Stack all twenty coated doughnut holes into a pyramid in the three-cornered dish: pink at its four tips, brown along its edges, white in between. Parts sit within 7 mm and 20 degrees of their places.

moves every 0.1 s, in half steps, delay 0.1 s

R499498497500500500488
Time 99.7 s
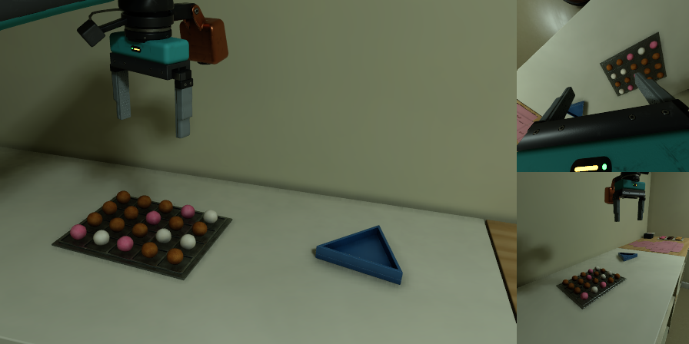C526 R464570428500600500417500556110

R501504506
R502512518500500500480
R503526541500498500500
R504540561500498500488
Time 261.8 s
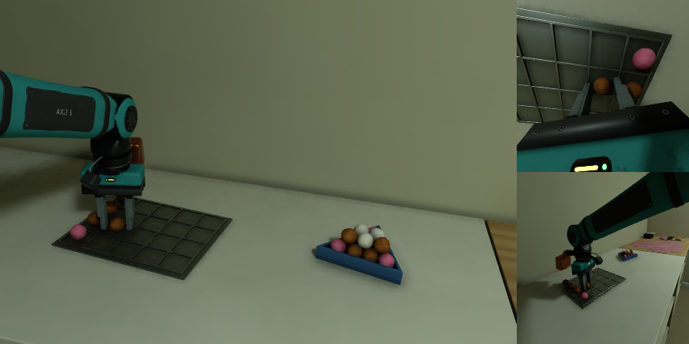C526 R436639469500600500400500496039

hold
R501496498500500500497
hold
R501498498500500500497
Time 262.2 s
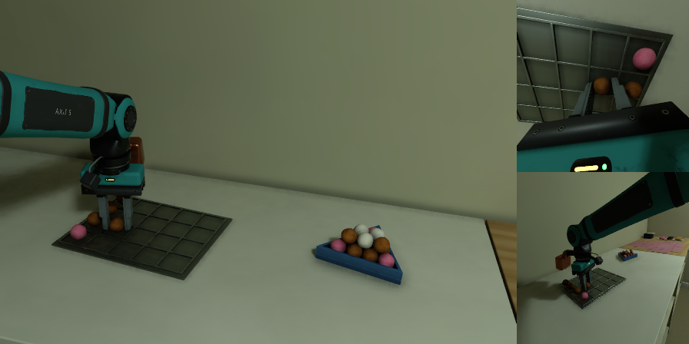C526 R436639469500600500400500496032

hold
hold
R499496497500500500497
hold
hold
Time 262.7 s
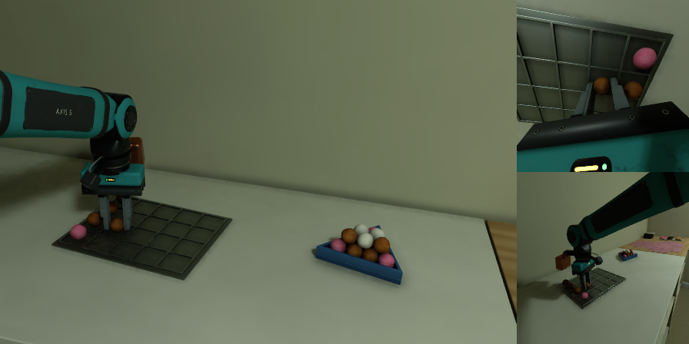C526 R436639469500600500400500496028

hold
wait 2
R502476497
R509452497
R529428496502502501500
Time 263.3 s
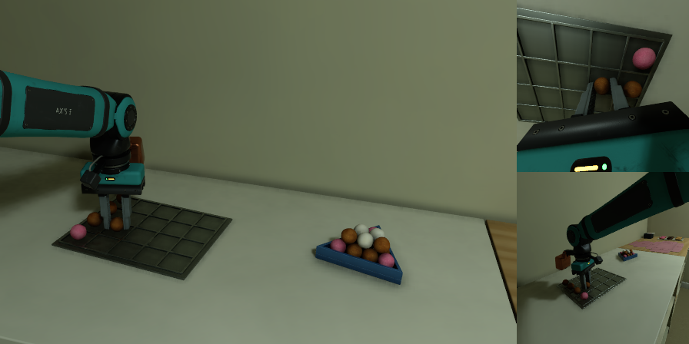C526 R437637469500600500400500496027

R555418494502506501500
R588422492500510500500
R616434489500514500500
R635450490500516500500
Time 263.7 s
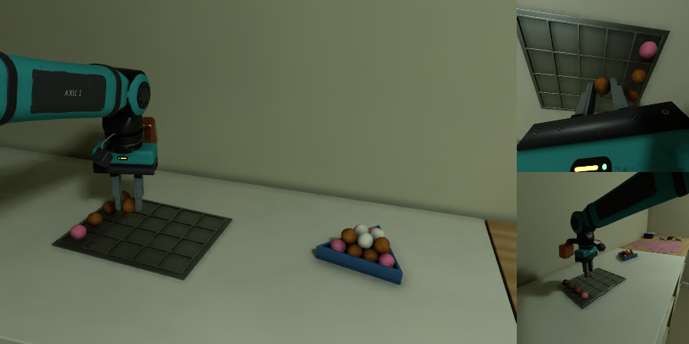C526 R447625468500600500400500501027

R646462488500518500500
R650474489500518500500
R652482487500518500500
R654490487500516500500
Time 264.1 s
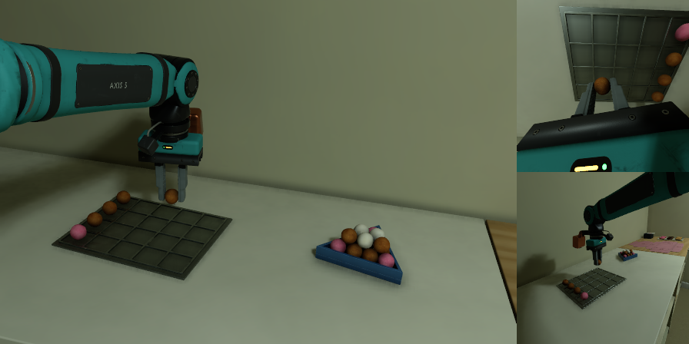C526 R470621467499600500401499510027

R654492487501516498500
R654496487499516497500
R653496488499518497500
R653498488499518497500
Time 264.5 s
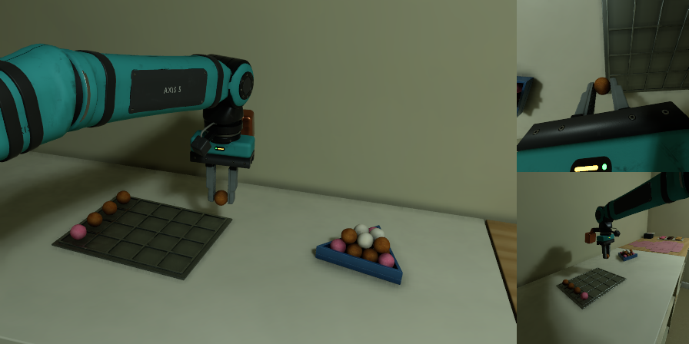C526 R494620466500600500402500519027

R653498488500518500500
R652498487500516500500
R653496488500516500500
R653498488501516498500
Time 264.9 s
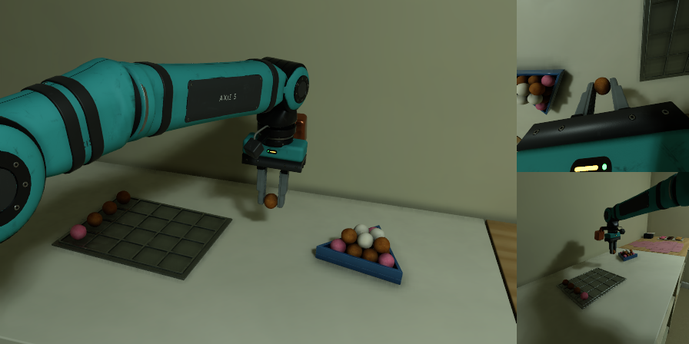C526 R518620465499600500404499528027

R652498487499516497500
R650498489499516497500
R649498488498518499500
R640500489500518500500
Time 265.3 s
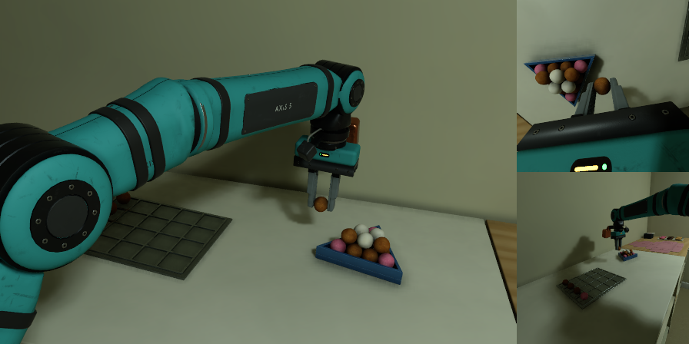C526 R542620464500600500407500536027

R625504491500518500500
R599506493501514498500
R572508494501512498500
R542506495
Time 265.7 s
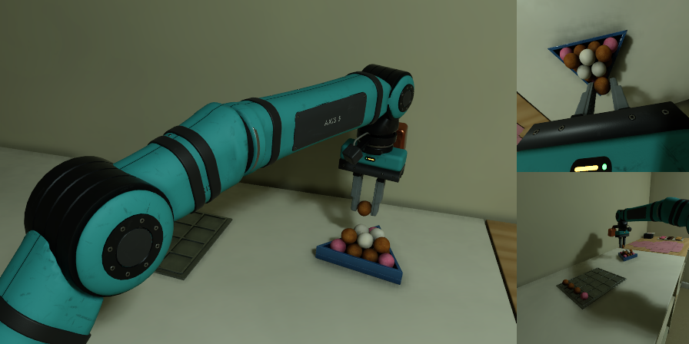C526 R560621463500600500410499544027

hold
R506500499
hold
hold
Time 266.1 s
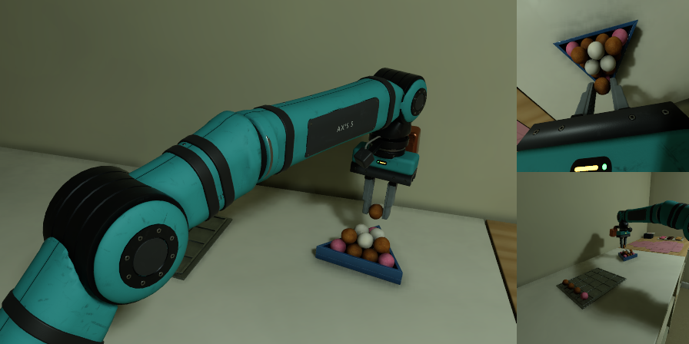C526 R562622462500600501411500546027

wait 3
R496496499
R494496501
hold
R494496501
hold
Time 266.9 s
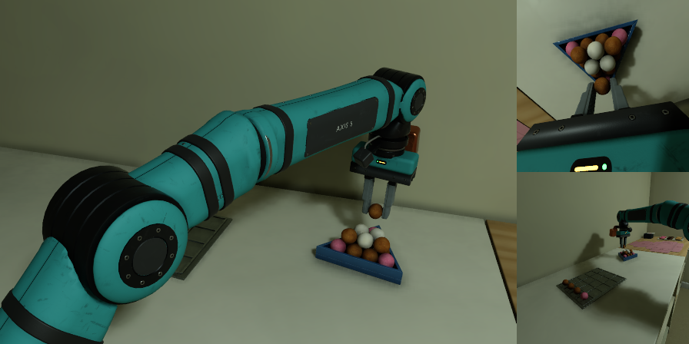C526 R562622463500600501411500546027

hold
hold
R498514499
R498532499
R498544499
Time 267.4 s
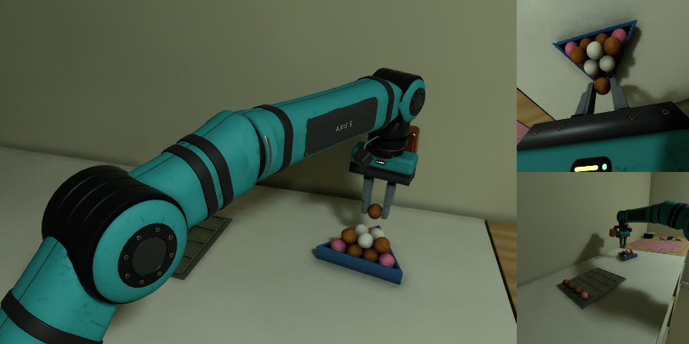C526 R562624463500600501411500546027

R496544499
R497532501
R496522499498500499512
R498510499
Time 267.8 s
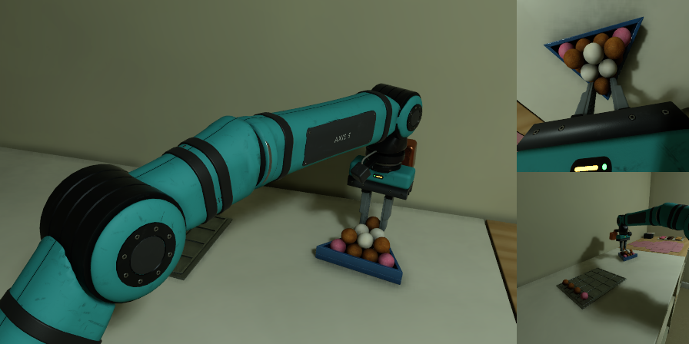C526 R562630463500600500411500546028

hold
R498500499500500500500
R498494499
R496476499
R489456502
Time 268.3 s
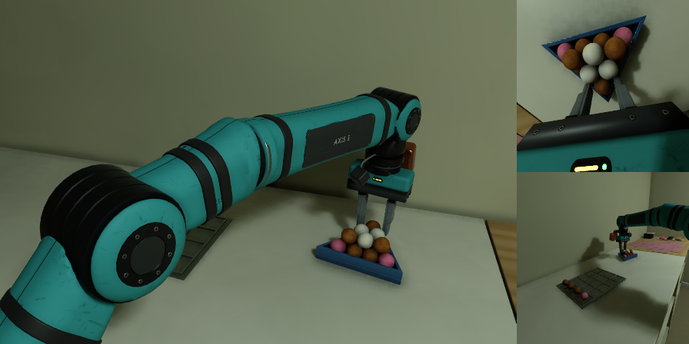C526 R562631463500600500411500546039

R463446509
R432448519
R396462528
R374476535
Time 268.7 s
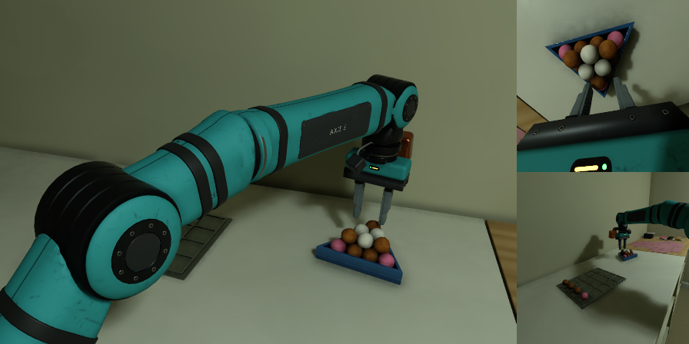C526 R556624464500600500411500546039

R362486536
R358492539
R356496537
R358496539
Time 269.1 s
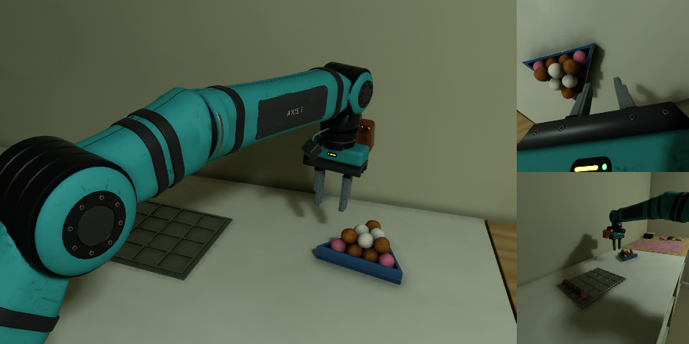C526 R536622470500600500411500546039

R356498537
R358498539
R358500539
R358500539
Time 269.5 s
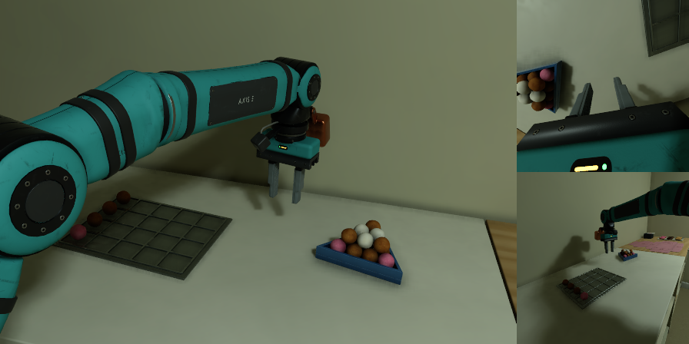C526 R513622476500600500411501546039

R358500539
R356500537
R357502536
R359502537
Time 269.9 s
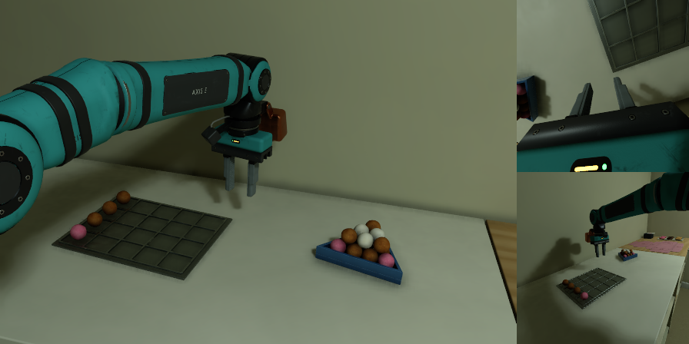C526 R491622482501600500411501546039

R359502537
R359504537
R358508539
R359508537
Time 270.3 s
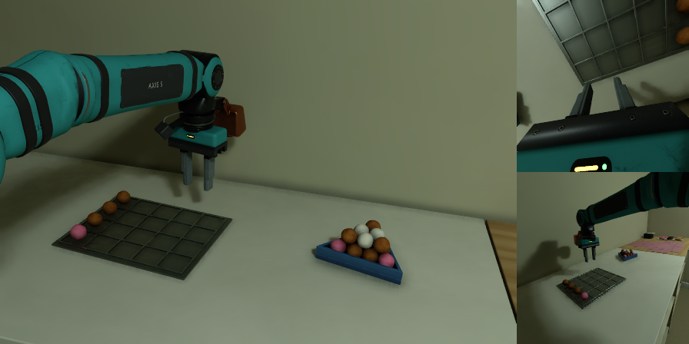C526 R469623488501600500411501546039

R359510537
R362514536
R371518533
R386522529
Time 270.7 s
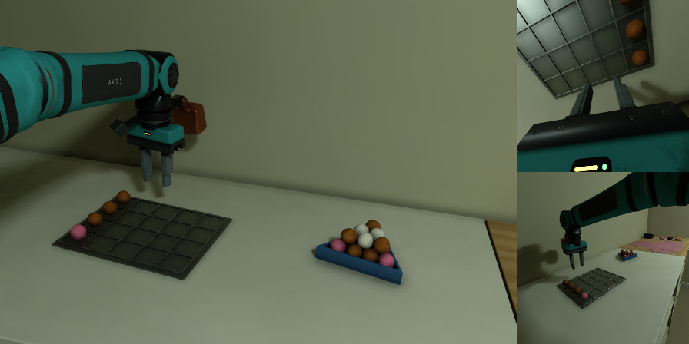C526 R447626493501600500411501546039

R413526521
R439526514
R467520506
hold
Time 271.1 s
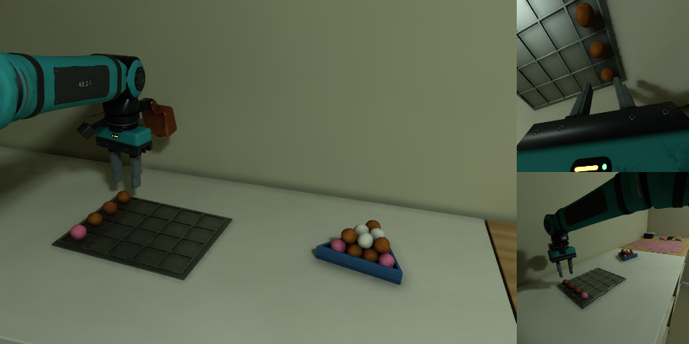C526 R434630497501600500411501546039

hold
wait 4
R502496497
R503496495
hold
